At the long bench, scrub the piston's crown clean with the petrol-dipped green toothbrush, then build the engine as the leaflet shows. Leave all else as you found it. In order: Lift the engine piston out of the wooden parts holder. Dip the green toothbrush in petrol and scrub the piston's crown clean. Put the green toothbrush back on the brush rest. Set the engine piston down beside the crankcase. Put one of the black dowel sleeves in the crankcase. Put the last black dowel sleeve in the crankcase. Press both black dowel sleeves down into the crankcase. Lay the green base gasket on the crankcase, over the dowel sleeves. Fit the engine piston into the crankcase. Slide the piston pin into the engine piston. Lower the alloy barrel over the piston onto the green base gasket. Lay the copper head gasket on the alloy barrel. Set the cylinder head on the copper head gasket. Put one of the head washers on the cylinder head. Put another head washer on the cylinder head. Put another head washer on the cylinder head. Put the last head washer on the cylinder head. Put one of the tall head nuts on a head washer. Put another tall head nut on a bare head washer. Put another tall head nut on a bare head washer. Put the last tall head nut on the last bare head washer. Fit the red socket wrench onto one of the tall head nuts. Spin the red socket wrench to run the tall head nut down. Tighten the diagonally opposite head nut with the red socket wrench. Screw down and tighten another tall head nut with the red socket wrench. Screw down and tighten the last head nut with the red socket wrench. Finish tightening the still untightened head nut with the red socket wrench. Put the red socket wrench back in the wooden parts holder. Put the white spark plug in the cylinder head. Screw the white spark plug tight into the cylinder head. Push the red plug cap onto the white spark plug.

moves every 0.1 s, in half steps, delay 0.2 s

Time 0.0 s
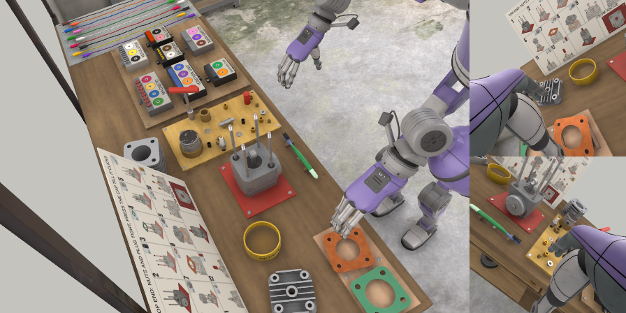C553 R529692461500600500417500445096t515488623i521606624m504606625r487607622e560623547 L547685347500600500584500555096t515512623i521394624m504394625r488393622e632674347

hold
R500494500 L500492500
R500478500e503492504 L500476500e493492514
R498460499499500502500e505486507 L500458500499500502500e493480523
R498448499e507478508 L498446499e493466523
R500446500e507476508 L500444500e491462523
R500448500500500500500e508484506 L500448500e494460522
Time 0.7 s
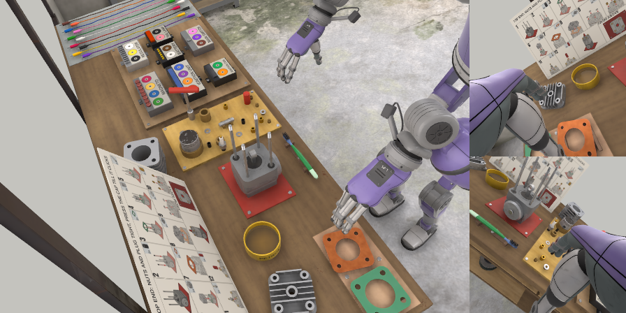C553 R529684461499600499417499445096t515488623i521606624m504606625r487607622e561619548 L547676347499600500583501555096t515512623i521394624m504394625r487393622e630670351

R500460500e508498506 L500464500e501464521
R502470501e507510503 L500472500e505466522
R501488503501500498500e508520502 L502490501501500498500e506480525
R500500500501500498500e503516499 L502504501e502496519
L500508500
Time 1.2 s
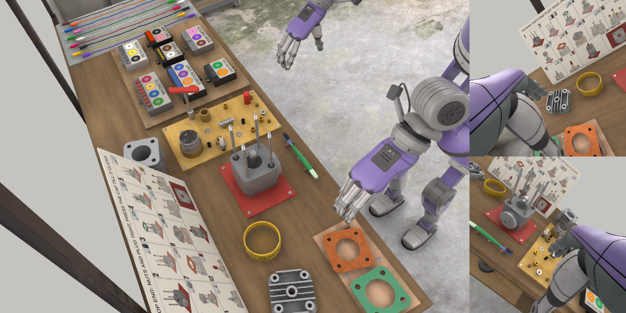C553 R529674461499600499417499445096t515488623i521606624m504606625r487607622e563619550 L547666347499600500584500555096t515512623i521394624m504394625r488393622e630660357

R500500500
hold
hold
R500484500 L500482500
R500468500 L500462500
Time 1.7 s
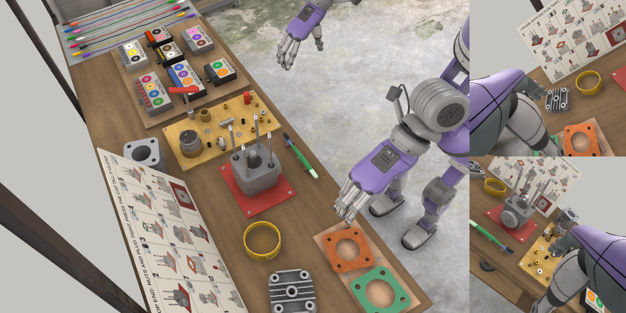C553 R529675461500600500417500445096t515488623i521606624m504606625r487607622e563619550 L547668347500600500583500555096t515512623i521394624m504394625r488393622e630661358

R500446500 L500440500
R500428500 L500428500
R500420500 L500436500
R500424500 L500456500
R500442500 L500478500
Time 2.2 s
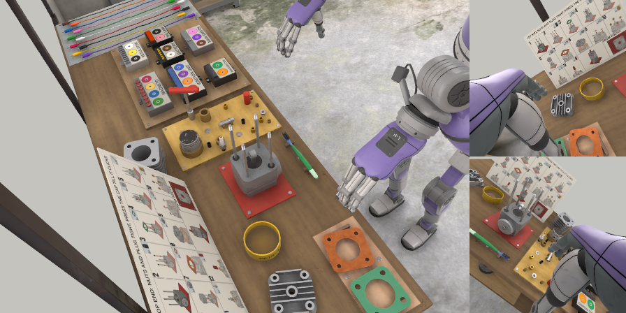C553 R529659461500600500416500445096t515488623i521606624m504606625r487607622e563614550 L547653347500600500584500555096t515512623i521394624m504394625r488393622e625654356

R500462500
R500482500
R500494500
hold
hold
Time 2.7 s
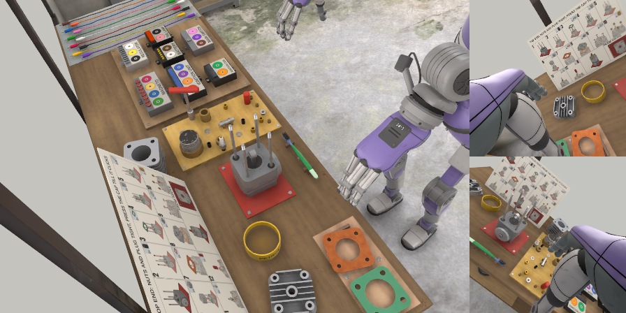C553 R529650461500600500417500445096t515488623i521606624m504606625r487607622e561619548 L547650347500600500584500555096t515512623i521394624m504394625r488393622e623652355

B503499499
B512495496
B524490493
B537486489
B547482486
B554479484
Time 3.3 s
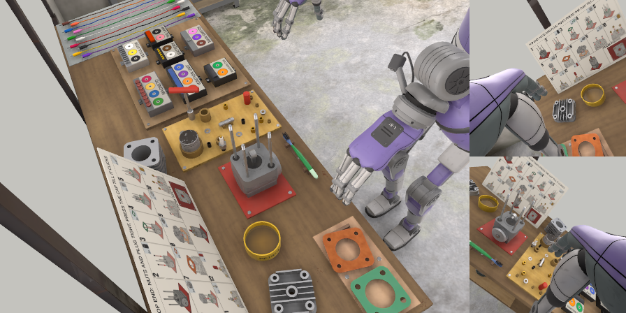C553 R523650462499600500416499446096t515488623i521606624m504606625r487607622e553619548 L539650347499600500584501554096t515512623i521394624m504394625r487393622e612652354

B557477483
B557477482
B554478483
B547481486
B538485488
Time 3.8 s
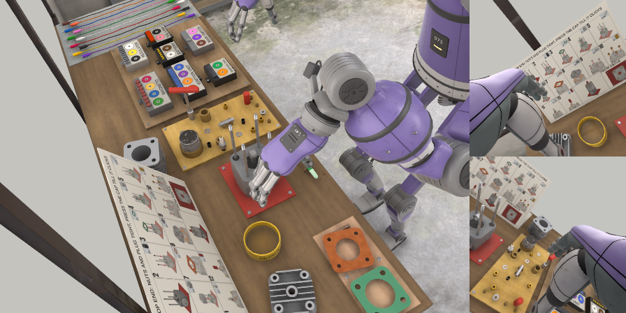C553 R491651464500600500412500452096t515488623i521606624m504606625r487607622e528619548 L500651348500600500588500548096t515512623i521394624m504394625r488393622e573652350

B528489491
B515494495
hold
hold
hold
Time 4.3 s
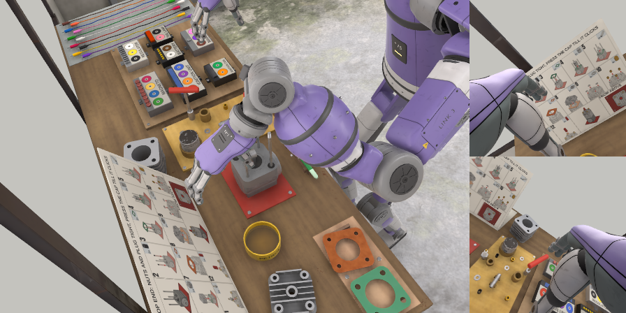C553 R474651466500600500411500455096t515488623i521606624m504606625r487607622e516619549 L479651350500600500589500545096t515512623i521394624m504394625r488393622e556652350

hold
hold
hold
hold
hold
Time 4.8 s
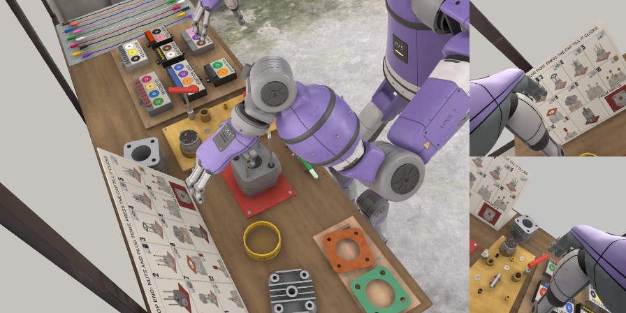C553 R475651466500600500411500455096t515488623i521606624m504606625r487607622e517619549 L481651350500600500589500545096t515512623i521394624m504394625r488393622e557652350

E506499
E513498
E515497
hold
hold
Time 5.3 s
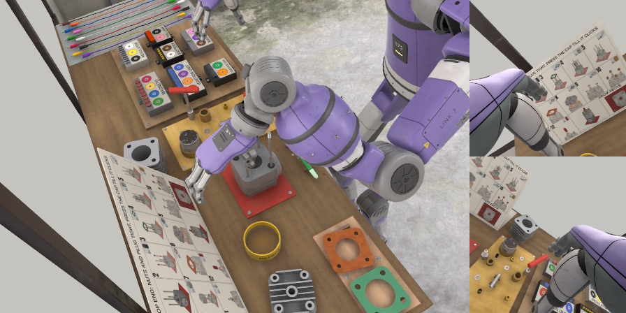C553 R475650466500600500411500455096t515488623i521606624m504606625r487607622e517619549 L481650350500600500589500545096t515512623i521394624m504394625r488393622e557652350

hold
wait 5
Ri501500500r500492501
Ri502500500m501500500r500462496
Ri502500500m502500500r502437471
Rm502500500r502447450
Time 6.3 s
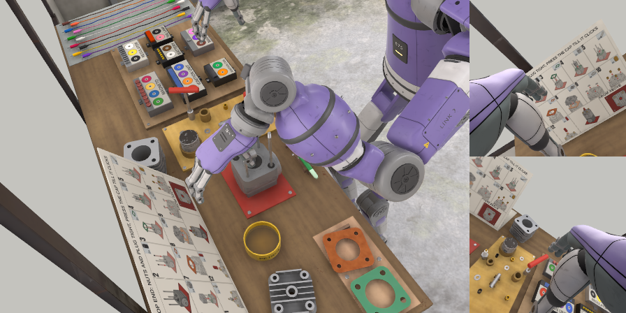C553 R475650466500600500411500455096t515488623i522605624m504606625r487601622e517619549 L481650350500600500589500545096t515512623i521394624m504394625r487393622e557652350

Rr503473454
Rr501495473
Rr500500491
Rr500501495
R496506494t500505501i500491501m500494500 L507506503t500495501i500505501m500506500r500506500
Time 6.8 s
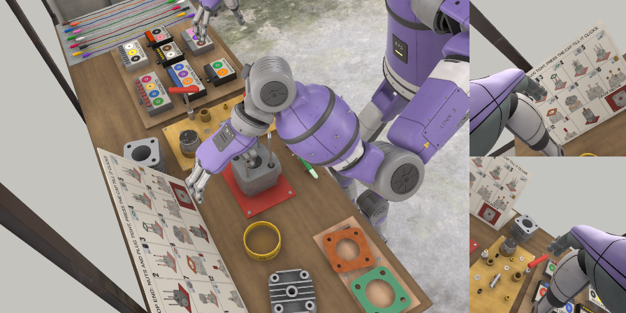C553 R475650466500600500411500455096t515488623i523606624m506606625r490539569e517619549 L481650350500600500589500545096t515512623i521394624m504394625r488393622e557652350

R489518485499500502500t500511501i500486501m500489500r500500499 L518518509t500489501i500511501m500511500r500511500
R477534471t500511501i501486500m500488500 L534536518t500489501i500512501m500512500r500512500
R464552455498500504500t500512500i501496500m500488500 L556554527t500487500i500512500m500512500r500512500
R455566440498500506500t500505500i500496500m500495500 L571568538t500488500i500511500m500512500r500512500
R451576430498500506500t500505500i500498500m500495500 L577576549t500488500i500511500m500512500r500512500
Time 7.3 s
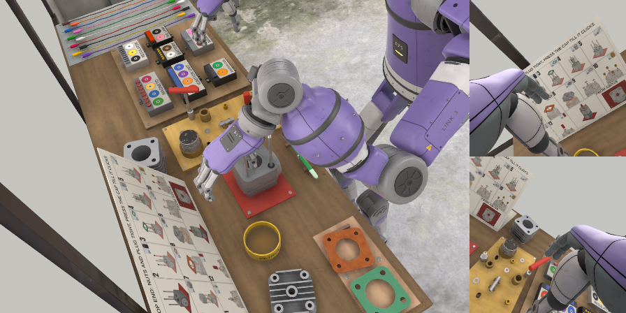C553 R471656461499600499411499454079t515499624i524591625m506595625r490540566e511633541 L486656353500600500589500545080t515501624i521406626m504405625r488405622e564660350

R448582427498500506500t500509501i500493500m500496500r500500499 L577580560t500487500i500511500m500512500r500512500
R445582428497500507500t500502500i500499500m500498500r501500500 L569580568t500489500i500511500m500512500r500512500
R446584428497500507500r501500500 L564578576t500490500i500512500m500512500r500512500
R447584430497500507500r500500501 L557576582t500491500i500506500m500505500r500505500
R451586434497500507500r499500500 L554578589t500498500i500506500m500505500r500505500
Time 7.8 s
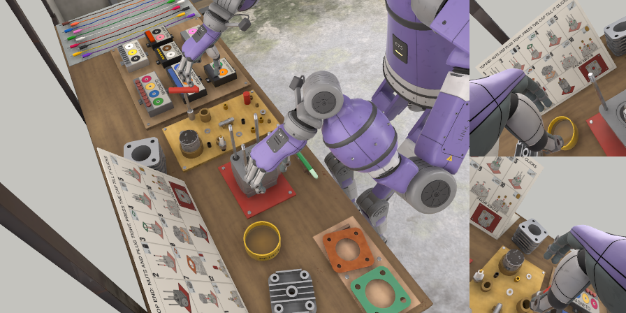C553 R457677442495600497411494454064t515507625i524587625m506588625r490540566e505654522 L506677368499600500589501546043t515482624i521424626m504424625r488424622e584676356

R458578444497500507500 L547574591t500497500i500503500
R469566459 L541572595t500497499i500504499e540530545
R479550476498500506500 L535572599t501486497i500508498m500504499e534526549
R489530491 L529570598t500498500i500501500m500501500e527524555
R496514498 L523564592t500492498i500504499m500503499e523520555
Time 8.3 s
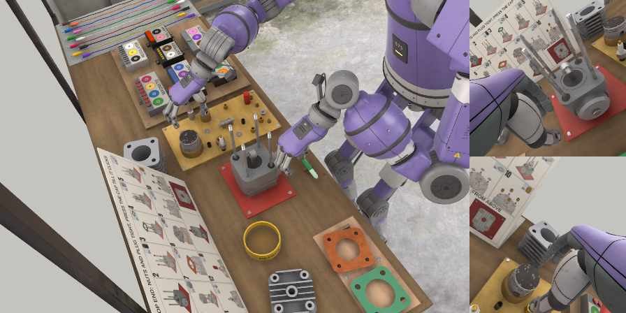C553 R447697427491599495412489454067t515505624i524588625m506588625r490540566e506664508 L519697393500600500589500546028t515475624i521433625m504431625r488431622e597686369

L515552569t499506501i500496501m500499500e515514541
L508542544
L503526523i500496501
L501510507
hold
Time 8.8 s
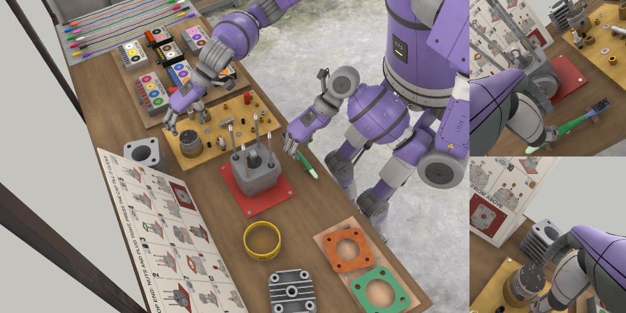C553 R446700427489599495412488454067t515505624i524588625m506588625r490540566e506664508 L523711412500600500589500546026t515473624i521433625m504432625r488431622e601689378

hold
hold
R497510492 L501510498
R495522485 L499522497
R496532483 L499532497
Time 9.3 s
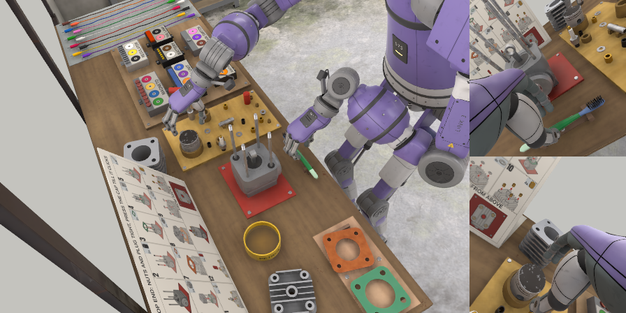C553 R445700426489599495412488455067t515505624i524588625m506588625r490540566e506665507 L523713412500600500589500545028t515475624i521432625m504432625r488431622e602689378

R496538488 L501534498
R498536495 L502530501
R498524499 L500520500
R500512500 L500510500
hold
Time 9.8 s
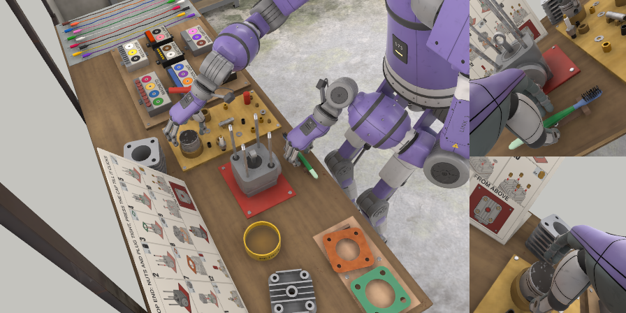C553 R444708424489599495412488454067t515505624i524588625m506588625r490540566e508667504 L523720412500600500589500545028t515475624i521432625m504432625r488431622e605689378

hold
R500500500
Rt500503500i500497500m500497500 Lt500498500i500503500m500502500r500503500
Rt500505500i500495500m500495500 Lt500496500i500505500m500504500r500505500
Rt500505500i500495500 Li500505500r500505500
Rt500505500i500495500m500495500 Lt500497500i500505500m500504500r500505500
Rt500505500i500495500m500495500 Lt500497501i500505500m500504501r500505500
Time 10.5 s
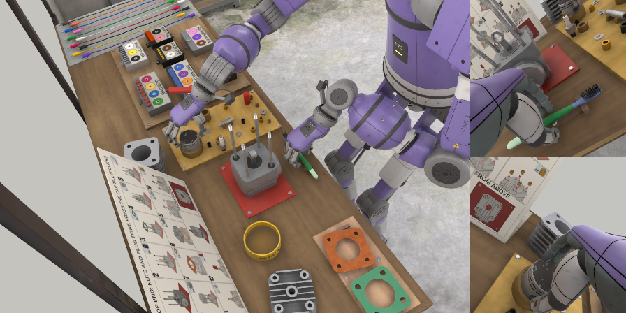C553 R445709424489599495412488455061t515509624i524584625m506585625r490540566e508668504 L523721412500600500589500545022t515472624i521436625m504435625r488435622e605689378

Ri500495500m500495500 Lt500497501i500505500m500504501r500505500
Rt500504500i500495500m500495500 Lt500496500i500506500m500505500r500505500
Rt500499500i500501500m500495500 Lt500494500i500506500m500506500r500505500
Rt500512499i499495500m500495499r500500499 Lt500496500m500506500r500505500
Rt502526495i499488498m500490497r500500497 Lt500499499i500500499m500506499r500503500
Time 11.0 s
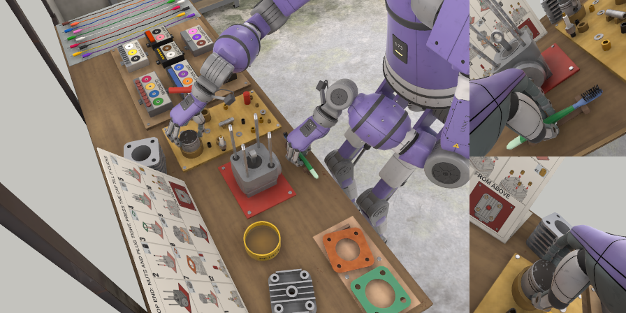C553 R445709424489599495412488455050t515513624i524579625m506578626r490540566e508668504 L523721412500600500589500545011t515468625i521443626m504441626r488442622e605689378

Rt503537490i499482497m500485495 Lt501490497i500506498m500502499r500502499
Rm500484495r500500497 Lt502476491i499513495m500504497r500503499
Rt503536490i498480496m500481494r500500497 Lt504465485i498520492m500507496r501505498
Lt504464483i498522490m501509495
Rr500501497 Lr501506498
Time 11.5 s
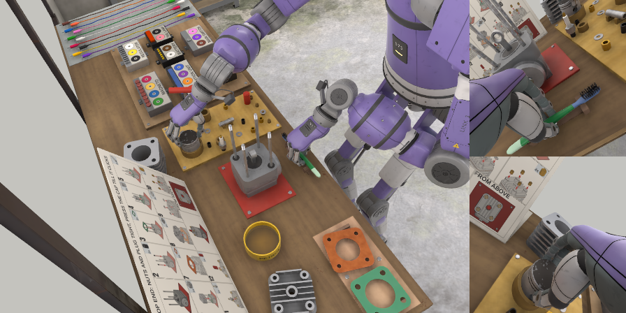C553 R445709424489599495412488455046t515516624i524578625m506578625r490540563e508668504 L523720412500600500589500545008t515467624i522444626m504444625r487445622e605689378

Lt503463482
Rr500501497 Lt503464483
Li497522489
R500498500 L500498500
R500486500r500501498 L500486500
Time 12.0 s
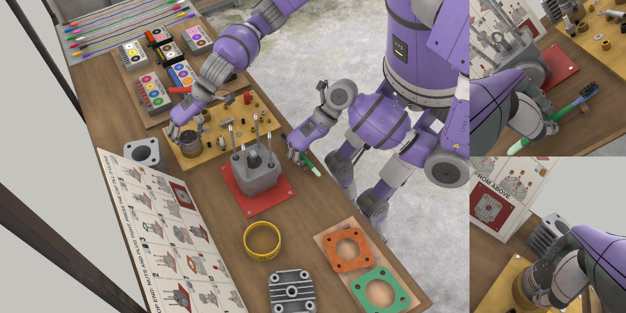C553 R445709424489599495412488455046t515515624i524577625m506577625r490541558e508668504 L523720412500600500589500545007t516466624i522445626m505445625r488447622e605689378

R500470500e489486506 L500474500
R500458500498500499500 L502466494496500498500
R502452501496500498500 L506470481493502497500e489494485
R506440500488500493500 L513482453489506495500e501488461
R513430499478500486500 L517498427483508495500e516482441
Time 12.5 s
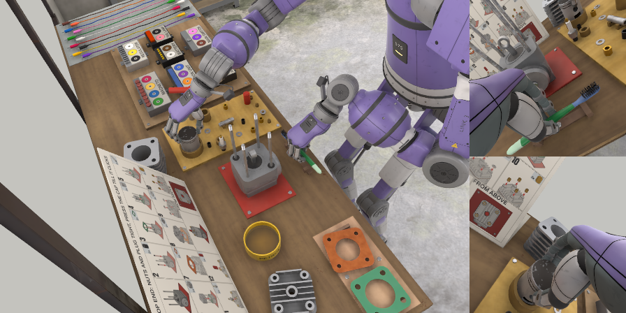C553 R445703424489599494412488455046t515515624i524577625m506577625r490542556e506665505 L524715411500600499589500545007t516466624i523445626m505445625r488447622e603689377

R523422497471498481500 L511504405477510493500
R532418496467498480500 L501500392473512491500
R538422496467498480500 L489494390473514491500
R544426494467496480500 L478486391473512491500
R549426492467496480500 L466478393473512491500e480460440
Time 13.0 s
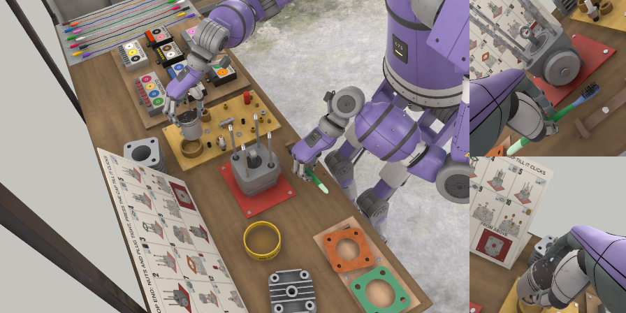C553 R451683422503596471411490457046t515515624i524577625m506577625r490542556e505661512 L526714387506598479593502537007t516466624i523445626m505445625r488447622e606682360

R553432492467498480500 L457474400473512491500t501465483i497523489r501506497e473460445
R558438490465498479500 L449468403473514493500e467462454
R564444487465498479500 L445464408473514493500e464466461
R570450488467498480500 L439460412473512493500m500507497r500503498e457468467
R575458486467498480500 L435458417475512492500
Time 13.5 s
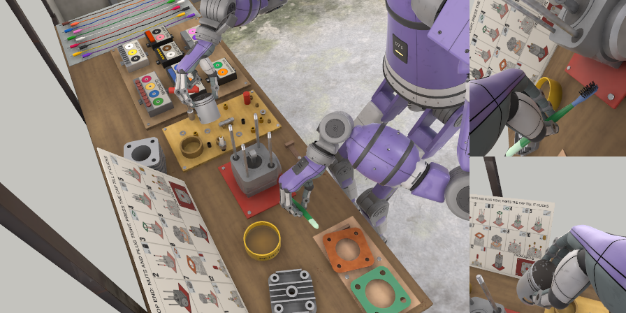C553 R466664419520580443410493457046t515515624i524577625m506577625r490542556e509661518 L515707359509589455597503524006t516466624i520444626m505446625r488448621e598671346

R579470483467496480500 L438464429477512493500
R581480482467496480500 L445470445481510494500
R583494482467498480500 L460484462484508496500
R587504482465498479500 L471494475490506498500
R586518481465496479500 L488500488496502500500
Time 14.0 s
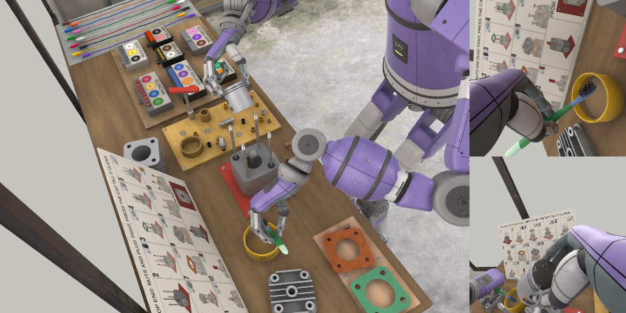C553 R488654414534554423410496457046t515515624i524577625m506577625r490542556e522670521 L499697338509577436599500514006t516466624i519444626m505445625r488448620e587665342

R584528481467496480500 L497498497497500501500
R581538482467498480500t504537489m500483495r500501500
R576540484468498483500
R559530488478498486500
R541518491485498489500
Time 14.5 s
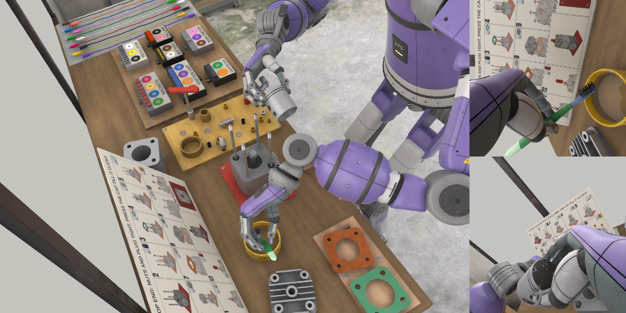C553 R511660408543520412410499456046t515515624i524577625m506577625r490543556e548680523 L497696336508574433599500512006t516466624i519444626m505445625r488448620e586665342

R519508495492500494500
hold
R500500500500498500500 Lt501465483i500524488r501502499
hold
hold
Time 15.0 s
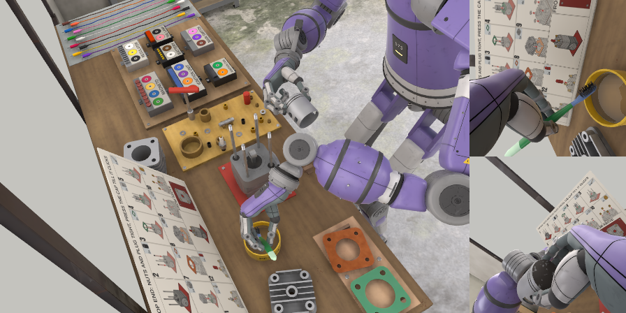C553 R518663406544508411410500456046t515515624i524577625m506577625r490543556e553680523 L497696336508574433599500512006t516466624i519444626m505445625r488448620e586665342

L498512499506506496500
L496526498509512493500
L497534497511514489500
L497538497511514489500
L498536499507510494500
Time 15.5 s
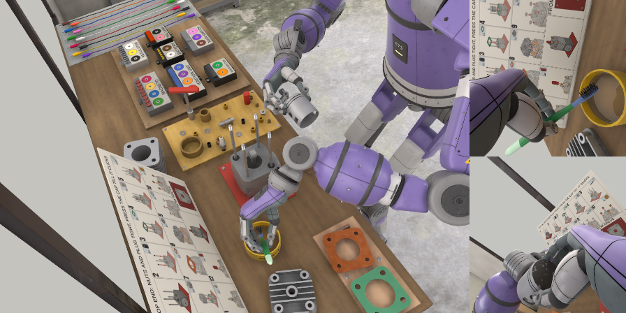C553 R518663406545509411411500455046t515515624i524577625m506577625r490543556e552680524 L496700336508577436600496507006t515466624i521444626m505445625r488446621e587664341

L500534500503504497500
Rt505537489i497481496 L498524499
L498514499
L498506499
L498498499
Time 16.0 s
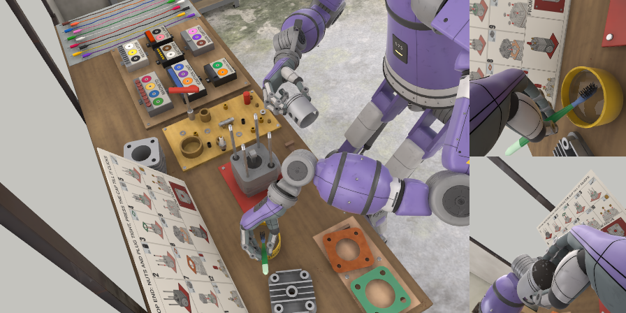C553 R518663406545509411411500455046t516515624i524577625m506577625r490543556e552680524 L496708336508579439600491501006t515466624i521444626m505445625r488446621e587665342

L498480499e498488490
L500464500
L502454501
L506452502502500501500
L506454500513498505500
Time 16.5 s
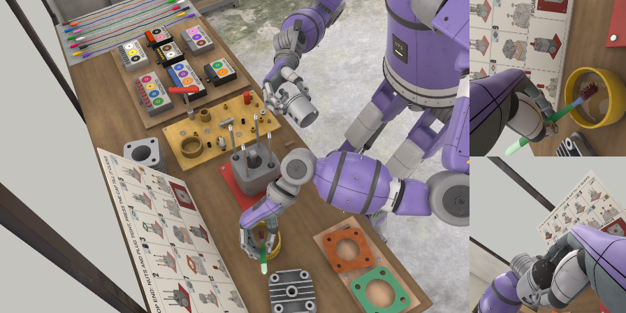C553 R518663406545509411411500455046t516515624i524577625m506577625r490543556e552680524 L496704335508579439600491501006t515466624i521444626m505445625r488446621e587663340

L509464499527496509500
L512470498532496511500
L515474500536496513500
L517476501536496513500
L519478501537496511500
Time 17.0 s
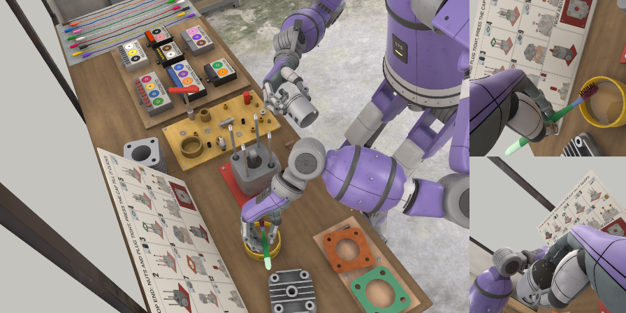C553 R518663406545509411411500455046t516515624i524577625m506577625r490543556e552680524 L498694336503590456600498502006t515466624i521444626m505445625r488446621e593659336

L518482503537494511500
L519482506536494513500
L518484508536496513500
L518486508534496512500
L520488508534494512500
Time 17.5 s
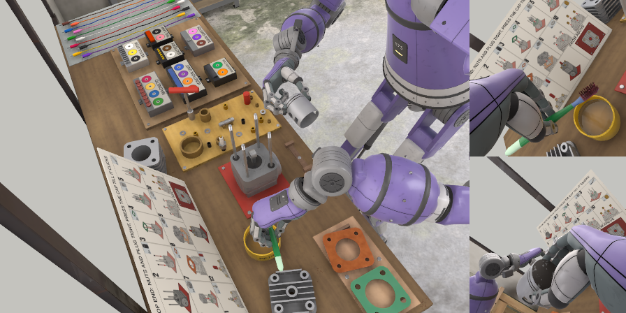C553 R518663406545509411411500455046t516515624i524577625m506577625r490543556e552680524 L503689339493599488599508507006t515466624i521444626m505445625r488446621e604656333

L520488510536494513500e544486494
Rt502537489 L519490512538496513500
L519492512536496513500
L518496514536496513500
L516496513532496511500
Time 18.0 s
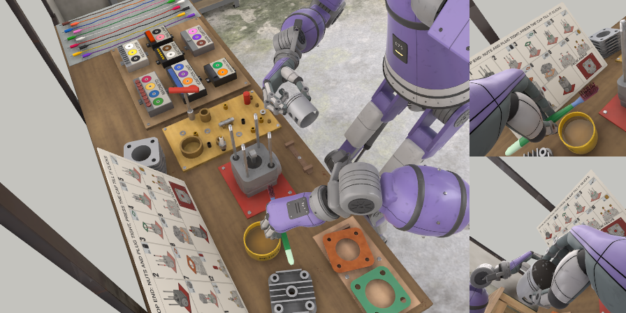C553 R518663406545509411411500455046t516515624i524577625m506577625r490543556e552680524 L507685343481596521598516516006t515466624i521444626m505445625r488446621e615653332

L510498506519496506500
L504500502508498501500
Lr500502499
L499500502
L501500503502500501500
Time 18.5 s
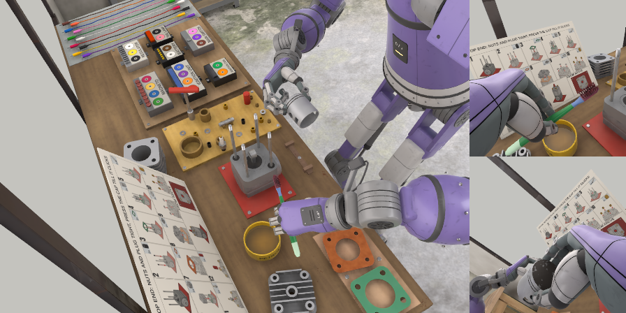C553 R518663406545509411411500455046t515515624i524577625m506577625r490543556e552680524 L510684346474589538596518522006t515466624i521444626m505445625r488446621e620653333

L508500508515498506500
L514500514528496510500
L517500518534496512500
L517500518536496513500
L516502519536496513500
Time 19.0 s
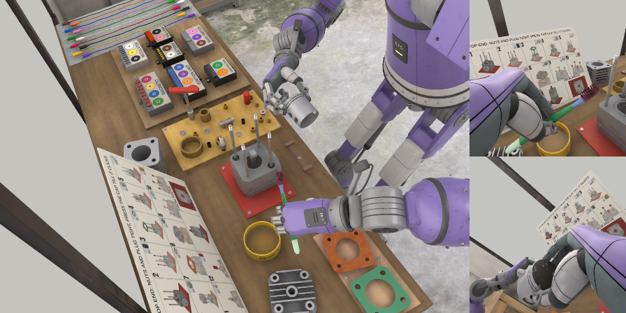C553 R518663406545509411411500455046t515515624i524577625m506577625r490543556e552680524 L511684348470581549595519526006t514466624i521444626m505445625r488445621e624654334

L513504521534496512500t504466484
L512506522536494513500
L512506522536494513500
L512508522536496513500
L512508522536496513500
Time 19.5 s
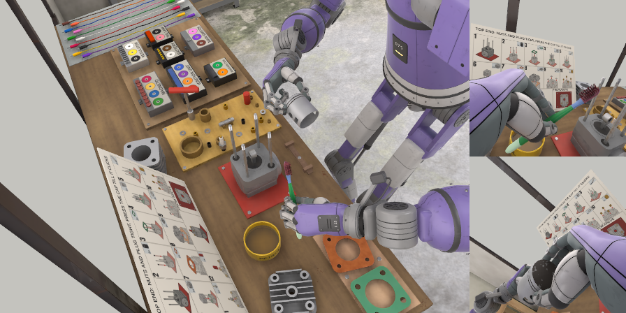C553 R518663406545509411411500455046t515515624i524577625m506577625r490543556e552680524 L515684355458557571591520537007t514466624i520445626m505444625r488445621e630662343

L510508524536496513500
L510510524536496513500
L510510524536496513500
L509512525537496511500
L508512527536496513500
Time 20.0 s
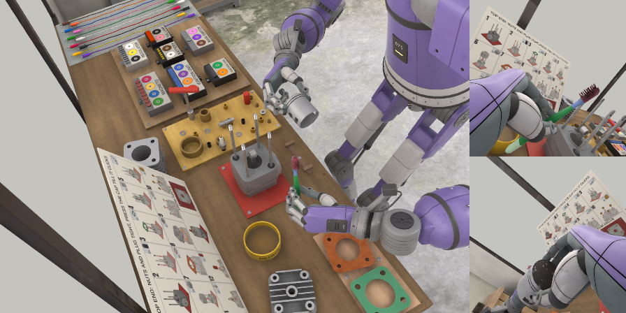C553 R518663406545509411411500455046t515515624i524577625m506577625r490543556e552680524 L518685361450525583587516547007t514466624i520445626m505444625r488445621e632675359

L508512527536496513500
L506512526534496512500
Rt505537489m499483496 L507514529536496513500
L508516538534494512500
L510520554530496510500
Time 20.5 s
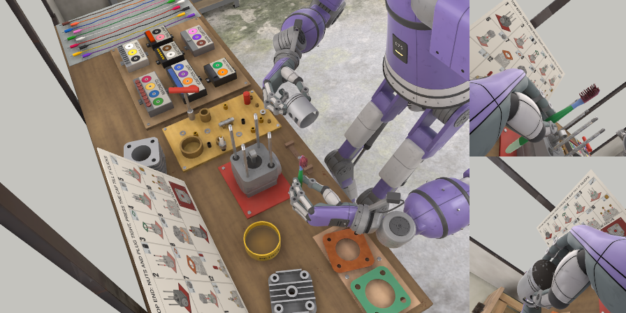C553 R518663406545509411411500455046t515515624i524577625m506577625r490543556e552680524 L520687368446491584583509555007t514466624i520445626m505444625r488445621e630684377

L511530578519498506500e508510570
L511538600t505466484
L507542609
L499542612
R500500500t502537489 L488528592
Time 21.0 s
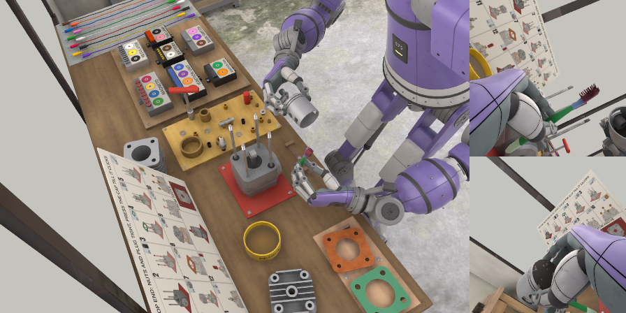C553 R518663406545509411411500455046t517515624i523577625m505577625r490543556e552680524 L522694388445472578581504559007t514466624i520445626m505444625r488445621e631687397

L478514573
L470502563
L466492555e483502521
L472490542e486502512
L478492532e492502503
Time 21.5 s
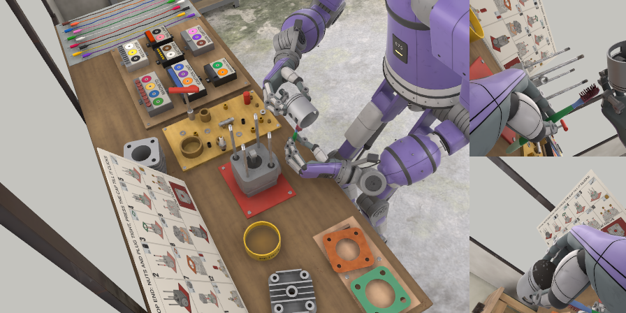C553 R518663406545509411411500455046t516515624i523577625m505577626r490543556e552680524 L517699410445472578581504558007t514466624i520445626m505445625r488445621e627688409

L489496517
hold
hold
hold
L500500500
L500492500500502496500t507458478i498529485m500511494r500505498e511500483
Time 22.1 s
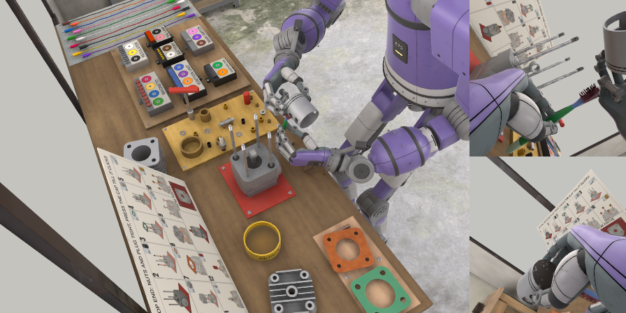C553 R518663406545509411411500455046t516515624i523577625m505577626r490543556e552680524 L513697416445472579581504558007t514466624i520445626m505445625r488445621e625688410

L501478503500506489500t508457476i498530484m500512494e525498461
L503468503501508483500t508456475e533494442
Rt502537489i499481496m501483495 L503462499499508480500i497530483r501505498e532492429
L504464495499506487500e524492432
L506468492500502494500
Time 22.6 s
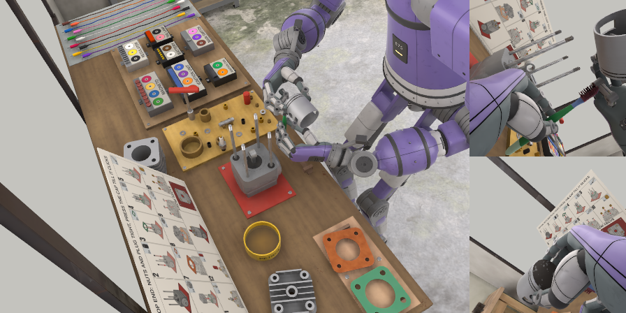C553 R518663406545509411411500455046t515515624i523577625m505577626r490543556e552680524 L514691416446479581584494554006t515466624i521445626m504445625r487446621e631687399

L500476485
L489480474
L487478473
L496472483
L509470495
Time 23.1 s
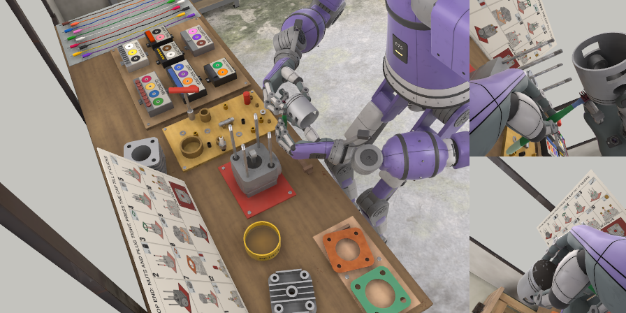C553 R518663406545509411411500455046t514515624i524577625m506577626r490543556e552680524 L513685411446480582584492553006t515466624i522445626m504445625r487446621e632686387

L524476505
L531490513
L533504516
Rt505537489 L522518514
L510530508
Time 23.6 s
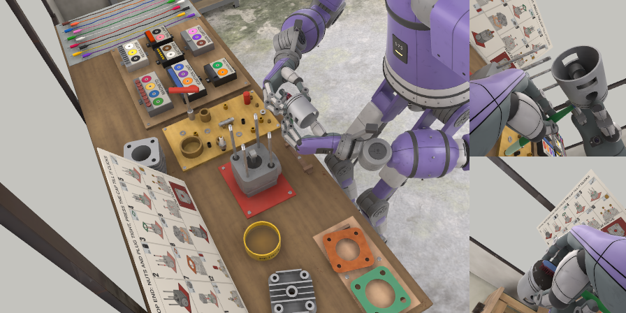C553 R518663406545509411411500455046t514515624i524577625m506577626r490543556e552680524 L518680413446480582584492553006t515466624i522445626m504446625r488447621e638683387

L496532498
L480526490
L471512481
L471496477
L477480482
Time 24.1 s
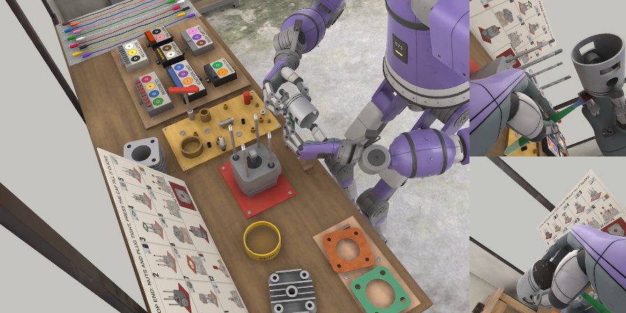C553 R518663406545509411411500455046t515515624i524577625m506577626r490543556e552680523 L516687412446480582584492553006t515466624i522445626m504446625r488447621e635685391

L491470490
L507468499e510490470
L522474509e523488486
L530488517e528488510
L531506519t506456474r500502499e529492529
